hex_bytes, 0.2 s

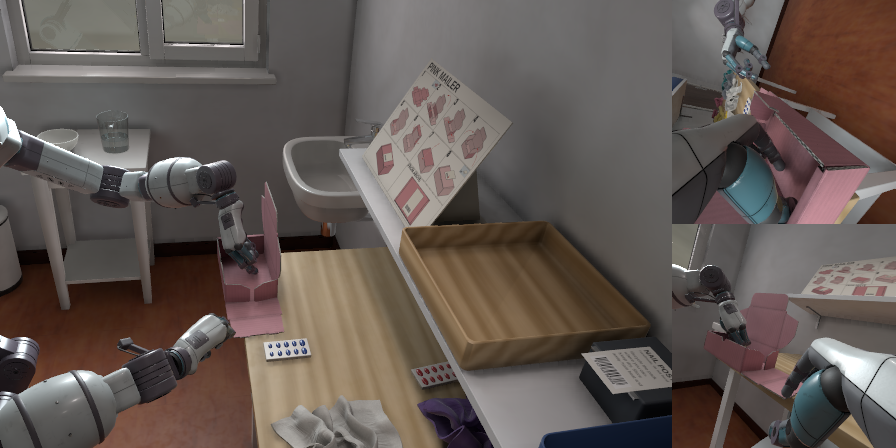R -202 945 1006, 11 79 61, 63 -53 57, 22, tips 21 29 153, 23 87 155, 9 54 93. L -154 939 1336, 53 83 16, -10 -12 99, 25, tips 21 -28 153, 22 -92 154, 9 -54 93. Base. Camera 1746, 4 51 86, 100 -8 0

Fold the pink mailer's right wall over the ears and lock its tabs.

7537289396D7899981CF08008008008008008008017FF7F4800800800800800800C88800800800800800800800800800800800800
